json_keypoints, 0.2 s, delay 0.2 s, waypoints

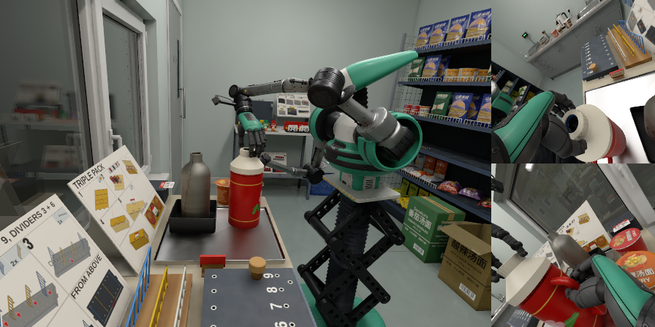R 467 -46 160, 12 98 -13, 99 -12 0, 4, tips 15 37 125, 21 56 125, 4 56 125, -12 57 122, -28 59 109. L 482 44 286, -1 0 -100, 30 -96 0, 61, tips 15 -9 124, 21 -85 126, 4 -85 125, -12 -85 122, -28 -83 109. Base. Camera 702 979 519, -22 -93 -28, -98 21 6
{"right": {"points": [452.3, -163.7, 175.0, 454.7, -44.1, 159.6, 478.8, -47.1, 159.6], "thumb": [15.3, 37.0, 124.6], "index": [20.9, 56.3, 125.3], "middle": [3.8, 56.3, 125.3], "ring": [-12.3, 57.1, 121.7], "little": [-27.7, 58.9, 109.2]}, "left": {"points": [483.6, 44.2, 405.7, 494.4, 5.5, 285.6, 470.6, 82.6, 285.7], "thumb": [15.4, -9.2, 124.3], "index": [21.1, -84.8, 125.6], "middle": [3.9, -85.1, 125.3], "ring": [-12.4, -84.8, 121.7], "little": [-27.6, -83.4, 109.4]}, "base": [0.0, 0.0, 0.000]}

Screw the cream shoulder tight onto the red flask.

{"right": {"points": [452.3, -163.2, 174.2, 455.7, -43.7, 158.8, 477.8, -46.4, 158.8], "thumb": [15.4, 37.6, 124.4], "ring": [-12.5, 57.7, 121.7], "little": [-27.6, 58.5, 109.8]}, "left": {"points": [483.3, 44.7, 405.2, 495.7, 19.8, 285.0, 468.7, 70.1, 285.4], "thumb": [17.0, -36.3, 119.9], "index": [20.4, -70.5, 124.3], "middle": [3.8, -75.5, 124.5], "ring": [-12.4, -77.5, 121.7], "little": [-27.7, -79.2, 109.5]}, "base": [0.2, 0.1, 0.000]}
